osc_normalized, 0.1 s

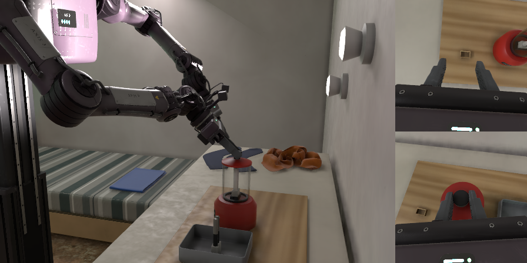R 515 177 1002, 68 19 -71, 26 -97 -1, 27. L 434 368 994, 50 0 -87, 0 -100 0, 52. Camera 697 -812 1285, -28 94 -22, 96 29 0

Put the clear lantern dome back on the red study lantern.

[-0.001, -0.001, -0.012, 0.000, 0.000, 0.000, 1.00, -0.003, -0.003, 0.002, 0.000, 0.000, 0.000, 0.06]
